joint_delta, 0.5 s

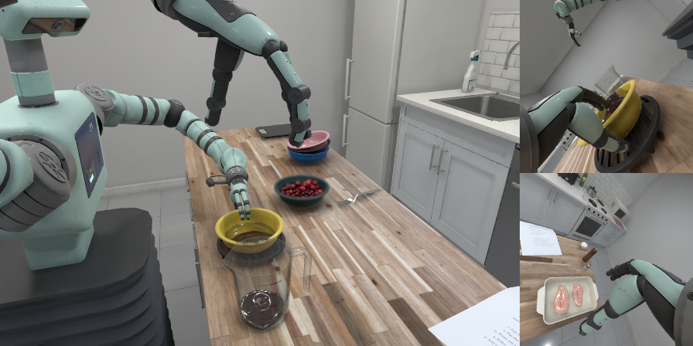R joints 32 132 -2 104 -111 109 -153, 337 -459 468, 0 0 -100, 67 -74 0, 81, tips 13 -10 103, 18 89 104, 3 90 105. L joints 56 57 -79 101 -26 33 68, 398 51 60, 1 -58 -82, -2 82 -58, 68, tips 13 1 105, 18 -79 105, 4 -80 105. Torso joints 334. Camera 271 -773 561, 20 89 -41, 97 -23 -4

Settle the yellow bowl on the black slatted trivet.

L500501500501500499501484t500500500i500519501m499516500
